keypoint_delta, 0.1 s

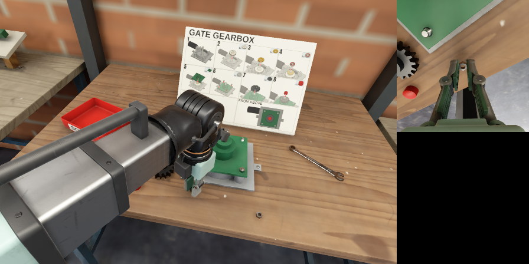R 17 472 312, 0 100 0, 75 0 -67, 12. Base. Camera 512, 4 68 74, 100 -6 0

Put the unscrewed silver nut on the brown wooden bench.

R499519498511500494490500507 B500500500
